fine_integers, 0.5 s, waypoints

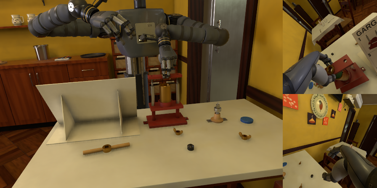R 527 -248 435, 20 54 -81, 93 15 34, 59, tips 15 10 124, 24 84 125, 6 84 125, -10 40 66, -22 39 60. L 408 -37 249, -1 -1 -100, -96 26 0, 32, tips 14 -23 124, 24 -70 125, 6 -70 126, -10 -43 56, -22 -42 51. Camera 1201 -457 465, -89 33 -33, 37 93 -6
52679,-24834,43462,-17309,-22440,-8667,5949,1468,952,12426,2386,8372,12546,599,8429,12530,-987,4045,6581,-2153,3892,5956,40763,-3685,24947,19015,-24905,6,3207,1449,-2285,12413,2361,-6977,12533,598,-7009,12561,-998,-4310,5566,-2174,-4167,5115

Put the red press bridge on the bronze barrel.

52615,-24844,43495,-17287,-22435,-8492,5988,1469,936,12427,2399,8401,12546,598,8443,12527,-989,4054,6568,-2119,3900,5907,40877,-3529,23980,19044,-24916,-30,1704,1644,-5174,11427,2252,-5577,12129,546,-5494,12011,-1009,-4334,5523,-2107,-4086,5191
